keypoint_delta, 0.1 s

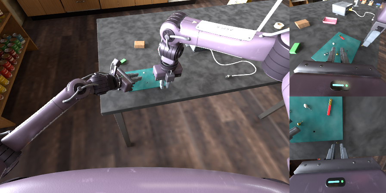R 93 532 410, 0 100 0, 97 0 23, 16. L -34 526 457, 67 46 59, 66 0 -75, 16. Camera 562, 0 84 55, 100 0 0

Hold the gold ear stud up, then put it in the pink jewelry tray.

R500500500 L502511500498500502497500501
